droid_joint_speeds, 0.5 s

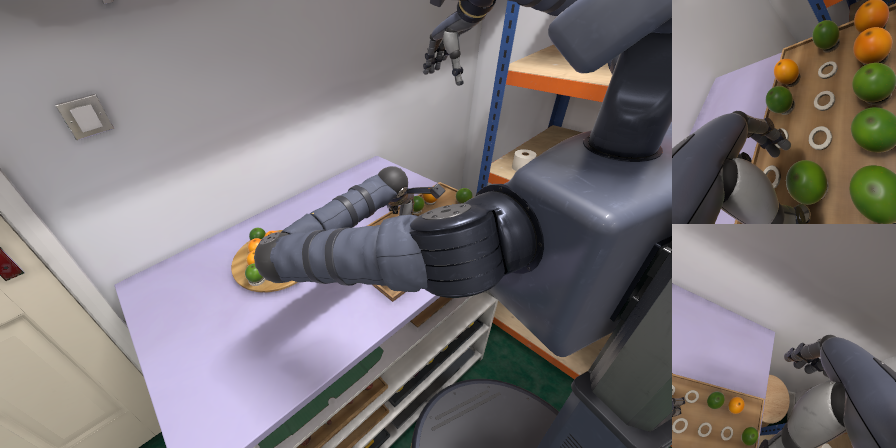R joints 118 27 -76 99 -96 101 -109, 500 -60 453, 0 0 -100, 100 0 0, 96, tips 15 -12 123, 21 106 124, 4 106 125, -13 107 122, -28 104 102. L joints 62 41 -78 119 46 -64 39, 470 55 83, 0 0 -100, -76 64 0, 61, tips 15 -9 124, 24 -84 126, 6 -85 126, -10 -40 66, -21 -39 60. Torso joints 661. Base. Camera -197 464 706, 75 -23 -62, -38 -92 -11

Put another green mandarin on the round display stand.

[0.00, 0.00, 0.00, 0.00, 0.00, 0.00, 0.00, 0.00, 0.000, 0.000, 0.000, 0.000, 0.000, 0.000, 0.000, 0.000, 0.000, 0.000, 0.000, 0.000, 0.000, 0.000, 0.000, -0.12, -0.01, -0.04, -0.08, -0.13, 0.10, -0.01, 0.42, 0.002, -0.012, 0.000, 0.000, 0.006, 0.000, 0.000, 0.006, 0.000, 0.000, 0.000, 0.000, 0.000, 0.000, -0.002, 0.000, 0.000, 0.000, 0.000]
